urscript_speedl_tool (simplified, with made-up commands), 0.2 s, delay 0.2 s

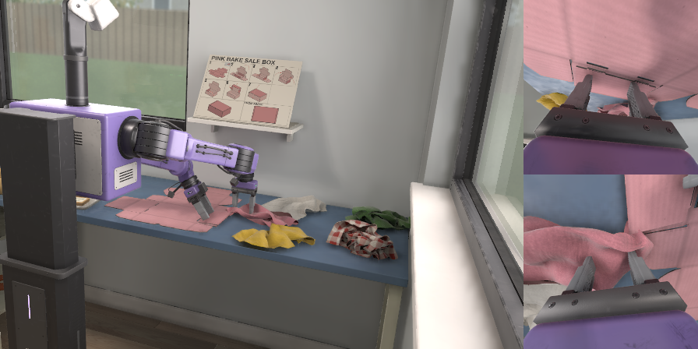R -32 608 1754, 0 100 0, -96 0 28, 60. L -168 606 1665, 53 84 -8, 14 1 99, 64. Base. Camera 629, 2 25 97, 100 -7 0

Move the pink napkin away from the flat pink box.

right: speedl(in_tool([0.000, 0.001, -0.002, 0.01, -0.01, 0.00]), a=5)
right: rq_move(134)
left: speedl(in_tool([0.000, 0.000, 0.000, 0.00, 0.00, 0.00]), a=5)
left: rq_move(81)
set_base([0.000, 0.000, 0.00])
